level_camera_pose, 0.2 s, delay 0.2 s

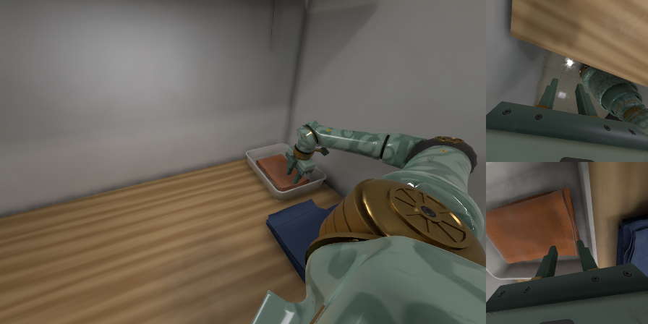R 200 460 546, -8 98 16, 38 18 -91, 38. L -463 379 -190, 0 100 1, 86 -1 51, 35. Base. Head -54 35. Camera 1318, 0 58 81, 100 0 0
R550615386492598516538518409038 L384595203500600501586499551035 B500500500 E500500

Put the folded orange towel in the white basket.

R550611387492598516538518409038
